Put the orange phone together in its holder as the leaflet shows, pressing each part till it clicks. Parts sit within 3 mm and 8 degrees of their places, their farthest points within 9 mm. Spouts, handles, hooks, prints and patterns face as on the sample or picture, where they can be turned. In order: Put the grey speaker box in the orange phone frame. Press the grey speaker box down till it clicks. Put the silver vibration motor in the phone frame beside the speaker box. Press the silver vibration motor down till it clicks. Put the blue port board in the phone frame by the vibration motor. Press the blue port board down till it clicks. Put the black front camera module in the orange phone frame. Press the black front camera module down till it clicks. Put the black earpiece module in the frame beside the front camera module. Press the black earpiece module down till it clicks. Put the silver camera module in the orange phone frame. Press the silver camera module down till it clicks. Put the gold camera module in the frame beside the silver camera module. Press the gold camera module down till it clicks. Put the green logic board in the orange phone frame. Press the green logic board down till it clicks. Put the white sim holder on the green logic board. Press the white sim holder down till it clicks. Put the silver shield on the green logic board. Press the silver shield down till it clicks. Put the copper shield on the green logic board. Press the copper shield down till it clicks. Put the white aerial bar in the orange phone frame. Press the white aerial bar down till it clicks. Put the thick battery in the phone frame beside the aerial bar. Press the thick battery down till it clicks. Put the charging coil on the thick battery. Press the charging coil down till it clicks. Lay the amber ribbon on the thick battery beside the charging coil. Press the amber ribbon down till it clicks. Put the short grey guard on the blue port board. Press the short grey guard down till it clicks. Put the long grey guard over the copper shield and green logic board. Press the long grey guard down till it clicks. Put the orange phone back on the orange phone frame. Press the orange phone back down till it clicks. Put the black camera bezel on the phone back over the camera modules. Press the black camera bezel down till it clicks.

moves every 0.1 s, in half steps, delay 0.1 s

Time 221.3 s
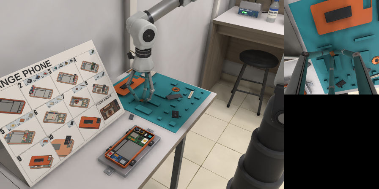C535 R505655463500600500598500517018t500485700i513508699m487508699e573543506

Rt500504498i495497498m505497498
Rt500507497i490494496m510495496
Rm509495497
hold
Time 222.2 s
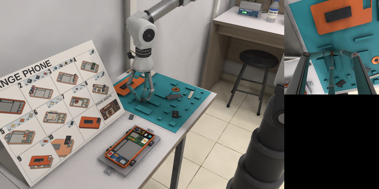C535 R505654463500600500598500517010t500489699i510506699m490506699e573543506

R501466497
R501464497
R502472496
hold
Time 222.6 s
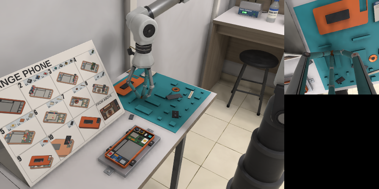C535 R505650463500600500598500517010t500489699i510506699m490506699e573541507

hold
hold
hold
R499490481500492500500
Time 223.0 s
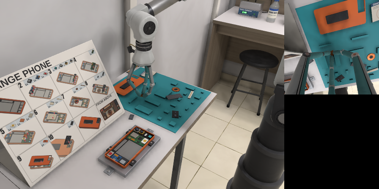C535 R505648463500600500599500517010t500489699i510506699m490506699e574540507

R498480458500480500500
R497476422500458500500
R497476396500440500500
R497482376500424500500
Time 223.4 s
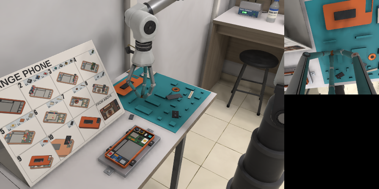C535 R505646456500600500595500531010t500489699i510506699m490506699e571539505

R496486370500416500500
R496492367500412500500e433500441
R496496367500410500500e430498434
R498500366500412500500
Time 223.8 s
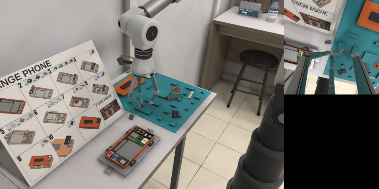C535 R504644435500600500571500570010t500489699i510506699m490506699e561538497

R496502367500412500500
R497506371500418500500
R497510383500426500500
R499512406498444501500
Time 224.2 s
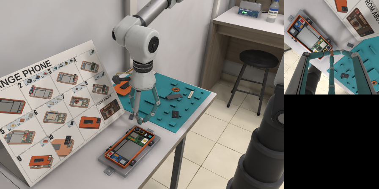C535 R503644417500600500535500594010t500489699i510506699m490506699e550539485

R500514432498464501500
R499510460498482501500
R501504480500492500500
hold
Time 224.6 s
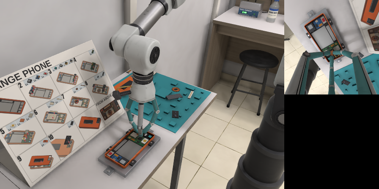C535 R503647404500600500510500600010t500489699i510506699m490506699e544541476

hold
hold
R501510497
R501520497
R501524497
